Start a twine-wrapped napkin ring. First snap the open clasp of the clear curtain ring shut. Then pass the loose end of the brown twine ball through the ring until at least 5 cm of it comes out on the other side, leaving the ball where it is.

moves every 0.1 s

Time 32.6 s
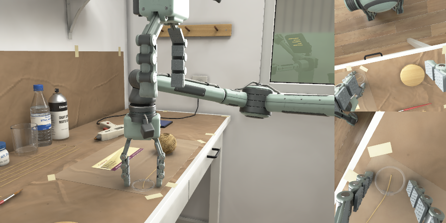C512 R485577420500600500400500501066e562534451 L499515364500600500465500406116e509468280

R500489499500500500460
R500491499500500500460
R500497500500500500460
R500500500500500500460
R500500500500500500460
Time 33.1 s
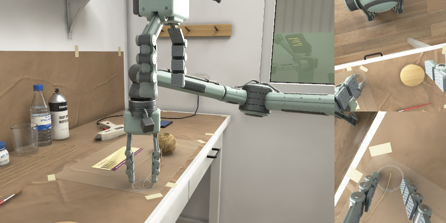C512 R485574420500600500400500501036e562533451 L499515364500600500465500406116e509468280

R500500500500500500469
hold
hold
hold
hold
R501506500
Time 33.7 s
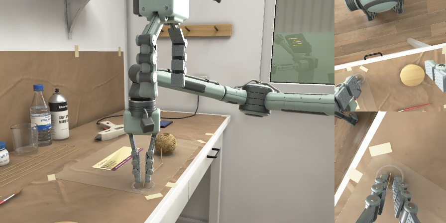C512 R485574420500600500400500501012e562533451 L499515364500600500465500406116e509468280

R501512500
R500511500
R500507500
hold
R500503500
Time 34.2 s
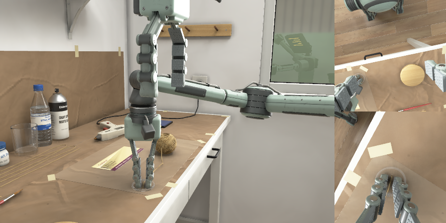C512 R486577420500600500400500501012e563534451 L499515364500600500465500406116e509468280

R500503500500500499488
hold
R500503500
hold
hold
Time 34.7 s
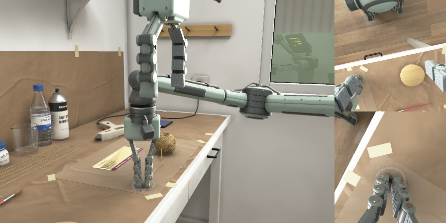C512 R485578420500600500400500501002e562534451 L499515364500600500465500406116e509468280

hold
R500501500
R500495501
R501488502
R502479507
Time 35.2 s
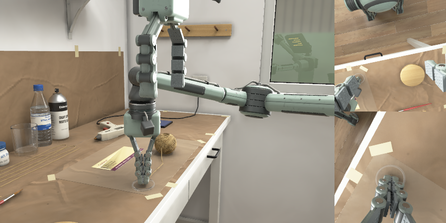C512 R486574420501600500400501501000e562533451 L499515364500600500465500406116e509468280

R503473512e505479505
R504469519e508473507
R505466525e510471507 Le500500499
R506465530e513470507
R507466531e514471506
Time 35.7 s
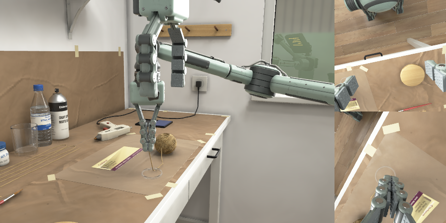C512 R488556433500600500400500501000e567520454 L499515364500600500465500406116e509467280

R507472528e511477504
R505479523
R502489513
R501496504
R500500500
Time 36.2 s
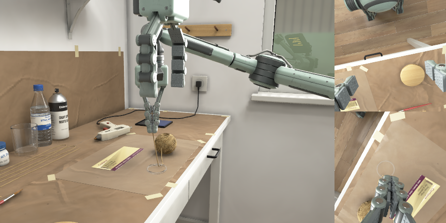C512 R490549441500600500400500501000e570513456 L499515364500600500465500406116e509467280

hold
hold
hold
hold
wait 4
R497505488
